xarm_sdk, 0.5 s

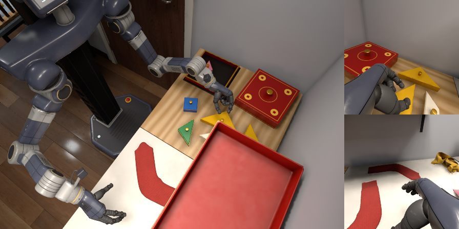R 500 -422 930, 28 50 -82, 87 -50 0, 96, tips 15 -12 123, 21 106 124, 4 106 125, -13 107 122, -28 104 102. L 673 132 897, 43 -57 -70, -80 -60 0, 14, tips 16 -27 124, 15 -67 126, 6 -44 74, -10 -40 66, -21 -39 59. Base. Camera 744 -362 1806, -26 35 -90, 85 53 -4
right.set_servo_cartesian([500.1, -421.6, 930.1, -179.8, -35.0, 59.8])
right.set_gripper_position(850)
right.move_thumb(15.0, -12.0, 123.1)
right.move_index(21.1, 105.6, 124.2)
right.move_middle(4.0, 106.3, 125.3)
right.move_ring(-12.5, 106.7, 121.6)
right.move_little(-28.1, 104.4, 102.2)
left.set_servo_cartesian([673.0, 132.3, 897.4, 180.0, -45.9, -52.9])
left.set_gripper_position(121)
left.move_thumb(15.5, -26.6, 124.2)
left.move_index(15.2, -66.8, 125.8)
left.move_middle(6.2, -43.6, 73.9)
left.move_ring(-10.0, -40.4, 65.8)
left.move_little(-21.2, -39.2, 59.4)
base.move(0.0, 0.0, 0.0)

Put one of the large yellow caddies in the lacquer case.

right.set_servo_cartesian([499.9, -421.5, 930.2, -179.9, -34.9, 59.9])
left.set_servo_cartesian([662.4, 147.6, 863.8, 180.2, -45.7, -53.1])
left.set_gripper_position(122)
left.move_thumb(15.7, -25.7, 124.2)
left.move_index(15.1, -66.6, 125.8)
left.move_middle(6.1, -43.8, 74.2)
left.move_ring(-10.1, -40.5, 65.3)
left.move_little(-20.9, -39.2, 59.5)
base.move(-0.3, 0.0, 0.0)
